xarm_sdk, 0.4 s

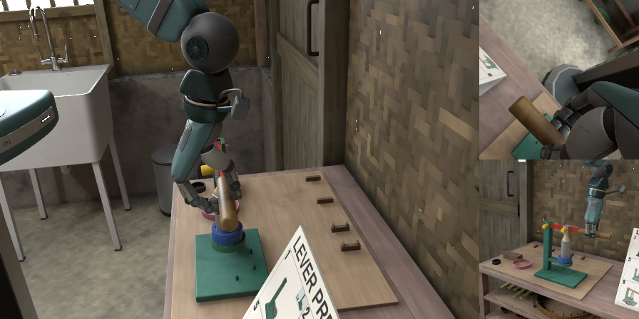R 585 -140 242, 43 23 -87, -85 -22 -48, 19, tips 15 30 125, 23 63 125, 6 63 125. Base. Camera 721 -727 584, -16 89 -42, 99 15 -7
arm.set_servo_cartesian([585.0, -140.5, 241.8, -151.3, 5.5, -72.3])
arm.set_gripper_position(164)
arm.move_thumb(14.8, 29.7, 124.5)
arm.move_index(22.8, 63.2, 124.9)
arm.move_middle(5.9, 63.2, 125.1)
base.move(0.0, 0.0, 0.0)

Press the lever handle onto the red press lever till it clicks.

arm.set_servo_cartesian([581.8, -130.8, 241.7, -151.6, 5.6, -71.7])
arm.set_gripper_position(32)
arm.move_thumb(17.8, 62.2, 110.5)
arm.move_index(20.9, 47.4, 119.0)
arm.move_middle(5.3, 46.5, 117.3)
base.move(0.1, 0.0, 0.0)
